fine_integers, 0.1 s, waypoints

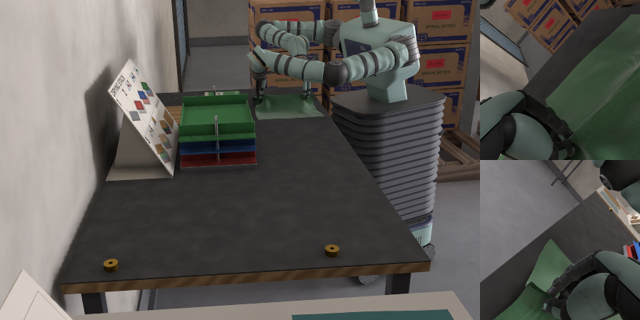R 396 9 869, 0 1 -100, 33 94 0, 0, tips 16 35 103, 19 48 105, 4 45 104. L 561 -55 868, 0 -1 -100, 33 94 -1, 0, tips 12 -33 103, 18 -45 105, 2 -45 104. Base. Camera 1392 1750 1444, -35 -85 -39, -92 39 -3
39582,865,86906,-5216,-30943,-76,0,1577,3488,10308,1881,4819,10468,424,4475,10363,56118,-5531,86757,5305,30953,-87,0,1250,-3348,10339,1820,-4528,10504,219,-4516,10383,0,0,0

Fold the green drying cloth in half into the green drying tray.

39633,931,88613,-5218,-30944,-105,0,1726,6188,8760,1614,2861,9505,423,3737,9990,56137,-5549,88576,5312,30953,-94,0,1658,-6278,8715,1610,-2535,9452,430,-3832,9988,-18,-69,6
